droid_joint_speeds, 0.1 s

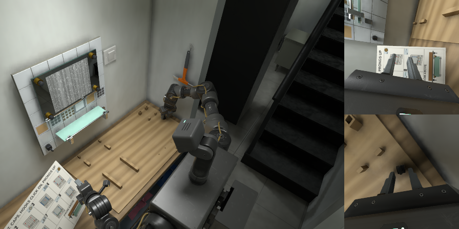R joints 89 60 -121 71 -50 0 -45, 540 -611 42, 19 -12 -97, -51 -86 0, 36. L joints 18 26 -43 140 37 -79 -84, 515 166 225, 87 -23 -42, -43 4 -90, 30. Torso joints 766. Base. Camera -57 506 1315, 31 -64 -70, -84 -54 12

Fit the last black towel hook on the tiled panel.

[-0.10, -0.05, 0.01, -0.11, 0.08, 0.04, -0.02, 0.67, 0.00, -0.01, 0.01, 0.00, -0.01, 0.00, 0.00, 0.72, 0.000, 0.000, 0.000, 0.00]
